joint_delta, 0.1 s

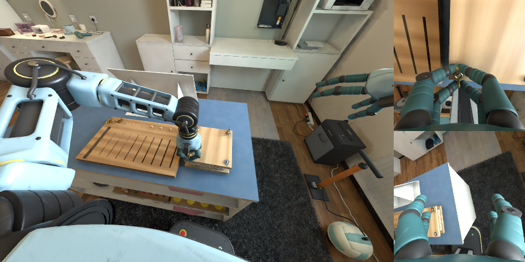R joints 101 68 -76 101 -85 77 -46, 554 -284 1092, 51 27 -82, -7 -93 -35, 112, tips 19 -66 131, 19 66 131, -19 66 131, -19 -66 131. L joints 107 44 -113 124 -86 74 -2, 374 127 869, -1 0 -100, 18 -98 0, 0, tips 19 3 129, 19 -10 129, -19 -7 130, -19 6 131. Torso joints 628. Base. Head 17 50. Camera 127 22 1330, 62 19 -76, 29 -96 0

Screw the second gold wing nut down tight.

Rt500501501i500500500m500500500r500500500 L497502506501497506374500t500477484i500538470m500540465r500460464 B500500500
